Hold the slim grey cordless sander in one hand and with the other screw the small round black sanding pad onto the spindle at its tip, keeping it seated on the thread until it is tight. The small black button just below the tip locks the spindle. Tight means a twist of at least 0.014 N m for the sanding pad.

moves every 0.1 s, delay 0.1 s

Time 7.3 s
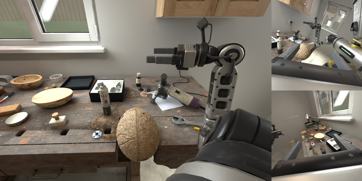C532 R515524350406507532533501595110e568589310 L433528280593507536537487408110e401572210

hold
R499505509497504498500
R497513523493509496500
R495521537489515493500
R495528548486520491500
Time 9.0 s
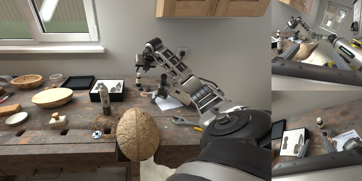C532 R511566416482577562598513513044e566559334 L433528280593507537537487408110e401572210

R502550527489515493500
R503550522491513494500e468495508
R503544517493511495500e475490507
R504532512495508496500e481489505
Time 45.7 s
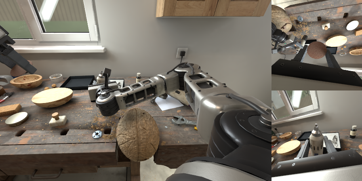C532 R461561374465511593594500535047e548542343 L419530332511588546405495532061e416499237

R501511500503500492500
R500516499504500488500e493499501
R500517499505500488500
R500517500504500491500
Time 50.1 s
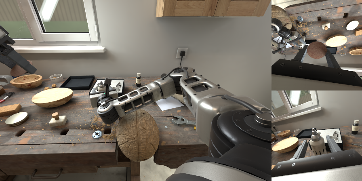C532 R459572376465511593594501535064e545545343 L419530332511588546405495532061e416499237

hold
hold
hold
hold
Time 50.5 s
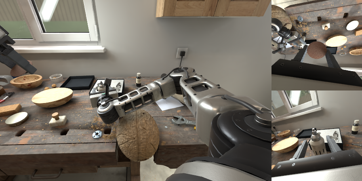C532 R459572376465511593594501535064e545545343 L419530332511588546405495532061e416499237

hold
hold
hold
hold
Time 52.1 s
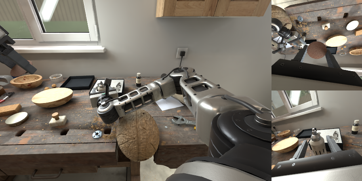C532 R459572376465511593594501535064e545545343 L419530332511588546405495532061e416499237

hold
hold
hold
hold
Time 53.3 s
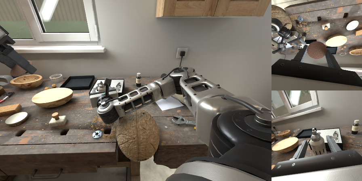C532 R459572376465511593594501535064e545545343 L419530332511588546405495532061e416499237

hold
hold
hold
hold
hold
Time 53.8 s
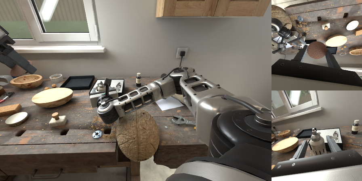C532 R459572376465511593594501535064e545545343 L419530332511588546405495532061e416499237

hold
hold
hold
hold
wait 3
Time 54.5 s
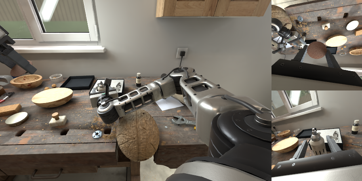C532 R459572376465511593594501535064e545545343 L419530332511588546405495532061e416499237

hold
hold
hold
hold
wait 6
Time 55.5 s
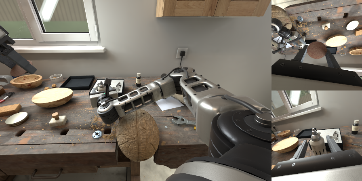C532 R459572376465511593594501535064e545545343 L419530332511588546405495532061e416499237

hold
hold
hold
hold
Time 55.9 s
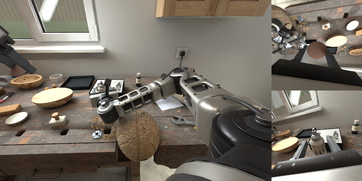C532 R459572376465511593594501535064e545545343 L419530332511588546405495532061e416499237

hold
hold
hold
hold
hold
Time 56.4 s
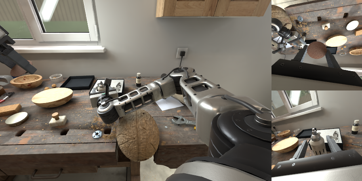C532 R459572376465511593594501535064e545545343 L419530332511588546405495532061e416499237

hold
hold
hold
hold
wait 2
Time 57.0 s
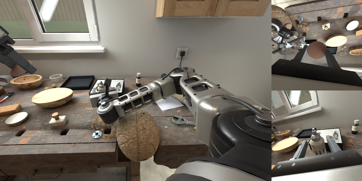C532 R459572376465511593594501535064e545545343 L419530332511588546405495532061e416499237

hold
hold
hold
hold
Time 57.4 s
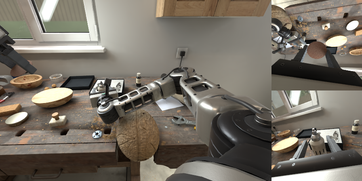C532 R459572376465511593594501535064e545545343 L419530332511588546405495532061e416499237

hold
hold
hold
hold
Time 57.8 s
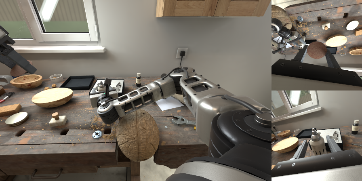C532 R459572376465511593594501535064e545545343 L419530332511588546405495532061e416499237

hold
hold
hold
hold
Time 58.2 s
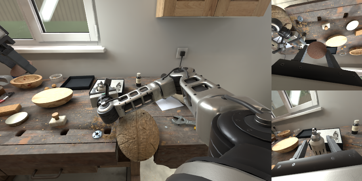C532 R459572376465511593594501535064e545545343 L419530332511588546405495532061e416499237

hold
hold
hold
R500500500500500500497
hold
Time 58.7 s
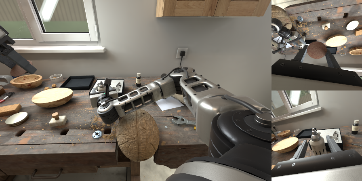C532 R459572376465511593594501535064e545545343 L419530332511588546405495532061e416499237

R500500500500500500497
hold
R500500500500500500497
hold
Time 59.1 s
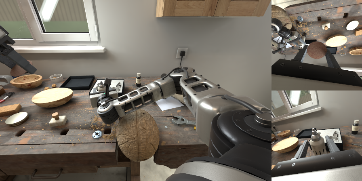C532 R459572376465511593594501535055e545545343 L419530332511588546405495532061e416499237

R500500500500500500497
hold
R500500500500500500497
hold
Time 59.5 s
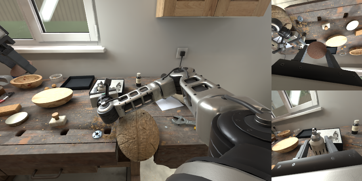C532 R459572376465511593594501535049e545545343 L419530332511588546405495532061e416499237

R500500501500500500497
hold
R500500500500500500497
hold
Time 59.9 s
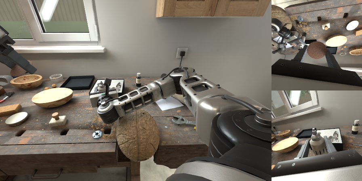C532 R459572376465511593594501535045e545545343 L419530332511588546405495532061e416499237

R500500500500500500497
hold
hold
hold
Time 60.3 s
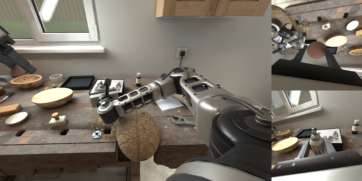C532 R459572376465511593594501535044e545545343 L419530332511588546405495532061e416499237

hold
hold
hold
hold
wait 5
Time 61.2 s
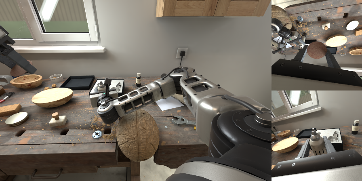C532 R459572376465511593594501535044e545545343 L419530332511588546405495532061e416499237

hold
hold
hold
hold
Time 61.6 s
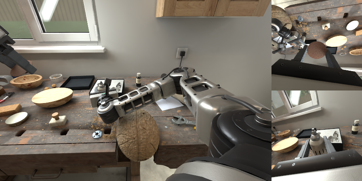C532 R459572376465511593594501535044e545545343 L419530332511588546405495532061e416499237

hold
hold
hold
hold
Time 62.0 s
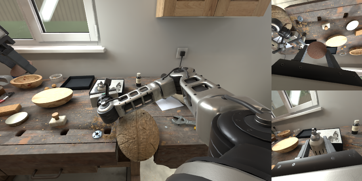C532 R459572376465511593594501535044e545545343 L419530332511588546405495532061e416499237

hold
hold
hold
hold
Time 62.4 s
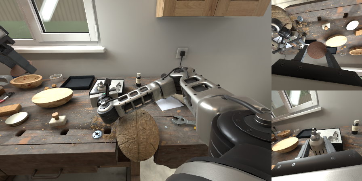C532 R459572376465511593594501535044e545545343 L419530332511588546405495532061e416499237

hold
hold
hold
hold
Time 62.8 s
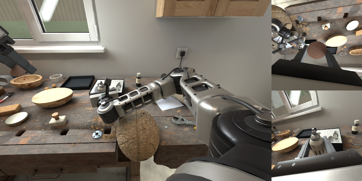C532 R459572376465511593594501535044e545545343 L419530332511588546405495532061e416499237

R500500500500500500490
R500499500500500500490
R500494500500500500490
R500488500
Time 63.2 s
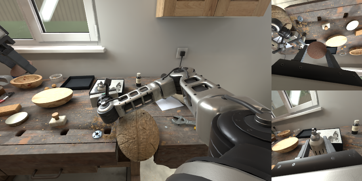C532 R459572376465511593594501535044e545545343 L419530332511588546405495532061e416499237

R500480500
R500476500501500500500
R500477500
R500483500
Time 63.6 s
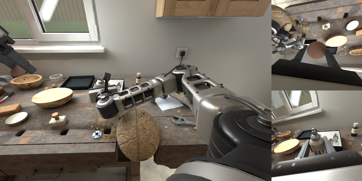C532 R460565376465511593594500535044e547543343 L419530332511588546405495532061e416499237

R500490500
R500496500
hold
hold
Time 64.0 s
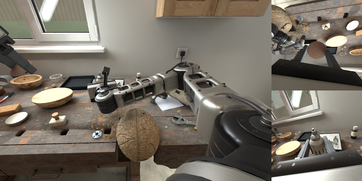C532 R459561376465511593594500535044e547541343 L419530332511588546405495532061e416499237

hold
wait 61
R490498492502500500500 L503502503501499501500
R478496485505499499500e473499502 L505506506501498501500
R467495477507498498500 L505511507501498500500
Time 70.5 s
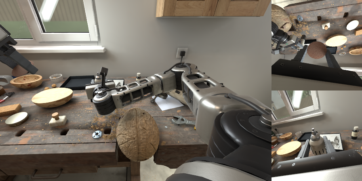C532 R456561374465509593594499535044e545542343 L420531333510588547405494531061e416499237

R461492474508498498500 L502513507
R457493470511498498500 L501513506
R456491469515497497500 L501511506
R457491469518496496500 L501509505
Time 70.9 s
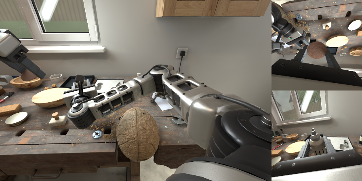C532 R439558363463496593592490537044e526543342 L421536336509588547405494529061e416501239

R459490471520496495500 L501507504
R465491475519496496500e464498486 L501506503
R473493481515496497500 L501506503
R485496490509498498500 L501506503
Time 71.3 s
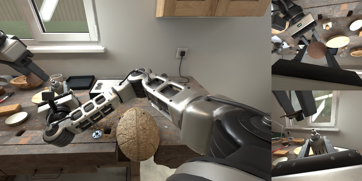C532 R423554351457474586589474537044e508544337 L421539338509588547405494529061e417503241

L501505503
R500499500
hold
L500500500
hold
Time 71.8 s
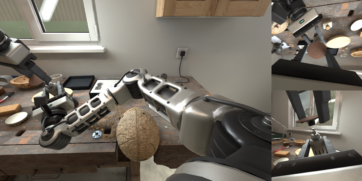C532 R420554350455471585588471537044e504544335 L422541339509588547405494529061e417504242

R501499500
hold
hold
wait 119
L500501502498499500508
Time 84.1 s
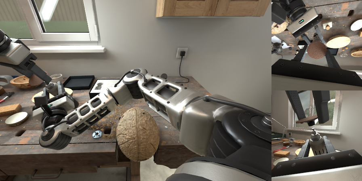C532 R421554350455471585588471537044e504544335 L422541339509588547405494529061e417504242

L499503504497498499500
L500505504
L500505503499500499500
L501504502
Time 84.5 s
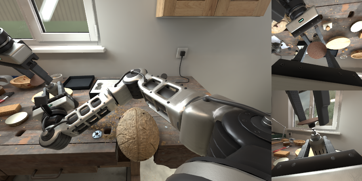C532 R421554350455471585589471537044e504544335 L421543340509589545404496528061e420506244

L502504502
L500503501
L500502501
hold
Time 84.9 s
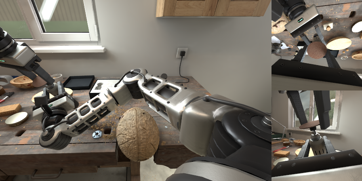C532 R421554350455471585588471537044e504544335 L422544341510589544404497528061e421507246

hold
L500501500
hold
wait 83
R500499499501497498500 L500501500501510505500
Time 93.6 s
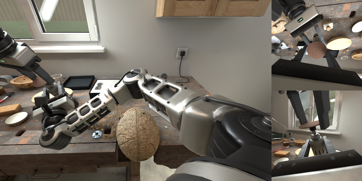C532 R421554350455471585589471537044e504544335 L422544341510589544404497528061e421507246

R499499499500494497500 L501501500503522511500
R499499500499492496500 L502502500504534517500
R498499499499490495500 L502502499504544521500
R499499499499489494500 L502502499504549523500
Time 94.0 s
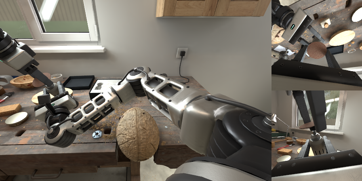C532 R420554349448473581584469544044e508542337 L422544341510589545418482555061e420508246

R499499499500488494500 L502502499504549524500
R499498499500488494500 L502501498505549524500
R498499499499489494500 L501502498504550524500
R498499499499489494500 L501502498504550523500
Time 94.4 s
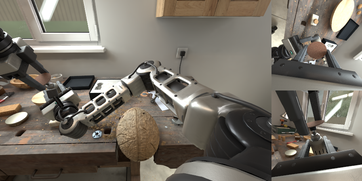C532 R420555349432480571572462558044e516538341 L422545341511589544485458589061e419509246

R499499500500489494500 L501502498504549524500
R499498500500488494500 L501501498504549524500
R499499499499489494500 L500502498504549524500
R500500500499489494500 L500502499504549524500
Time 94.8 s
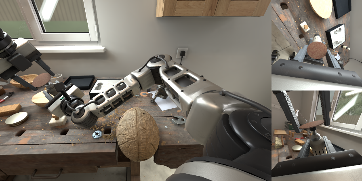C532 R419555348419488558557458571044e525534343 L422545341511590543561460568061e420511247

R499499499499489494500 L499502499504549524500
R499499499499489494500e515488501 L499501499504549524500
R499499499499489494500 L499501499504549524500
R500499499499489494500 L500501500505549524500
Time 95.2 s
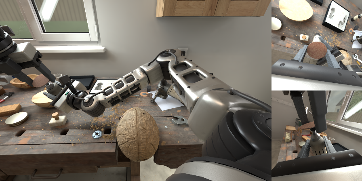C532 R419555348410497543540455580044e532530343 L421545340510590541599488504061e420512247

R500499500499489495500 L500501500505550524500
R499499499499488495500 L500501500504550524500
R499499499499488495500 L500501500504549523500
R500498499499489495500 L500500500504549523500
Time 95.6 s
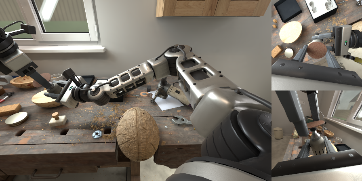C532 R419556347404506526521454586044e538527344 L421545341508590542574523437061e420512247

R500498498499489494500 L500500500504549523500
R500499499499489494500 L500500500504549524500
R500499499500489495500 L501501500504550524500
R500500499500489495500 L501502500503550524500
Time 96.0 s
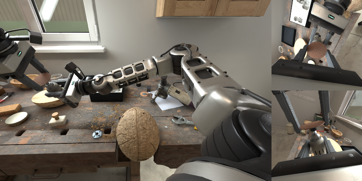C532 R419556346402516509501455589044e542527343 L421545341507590544502544410061e419513247

R500500499499489494500 L501501500504549524500
R501499499499489494500 L501500500504549524500
R501499499499489495500 L501500499504547523500
R501499499499491496500 L501501499503539519500
